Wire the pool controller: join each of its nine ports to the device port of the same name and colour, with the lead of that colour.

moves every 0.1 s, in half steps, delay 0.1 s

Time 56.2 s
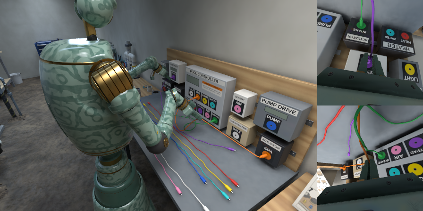C529 R554633449573568503496500600003e492615381 L516611559562571533453499588018e416601528

hold
R483494516505498503517 L493498504498500499509
R502498491505510503500e500500500 L483482498
R524504461505524505500e501500496 L471466492500500500500
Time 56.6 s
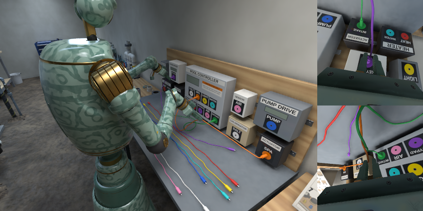C529 R553633450572569504496498600021e492615381 L515610559562571533453500588025e416601528

R549514431501534504500e504498493 L465460482
R558518423501538504500e505498497 L461462474500500500516
R559520427501538504500e512496499 L448476471
R562524430499536502500e521492501 L435492468500500500500
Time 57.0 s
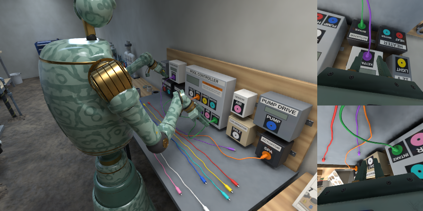C529 R563636436569571487521497598020e492615381 L507603555563571533453500588041e411600530

R569530436499532502500e531486503 L430502463
R577540443500530502500e540478505 L429506461
R579548452500524500500e549472507 L429508459
R574546464500518500500 L432508465
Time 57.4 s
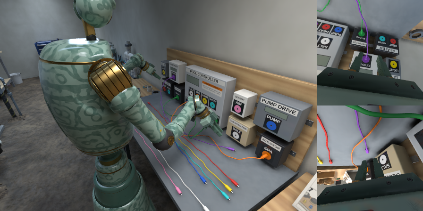C529 R579644423563572471543498590020e499612382 L493603548563570533453500588041e397601528

R548530478500510500500 L456506478
L484502492
hold
R498498500500500500500
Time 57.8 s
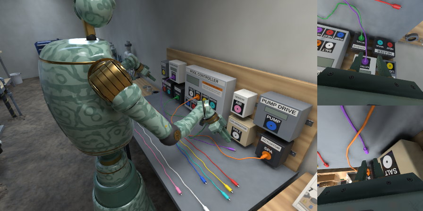C529 R587649420561572467549499587020e506607383 L485604544563571533453500588041e387600526

hold
R500500500
R500500500
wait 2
L500500498
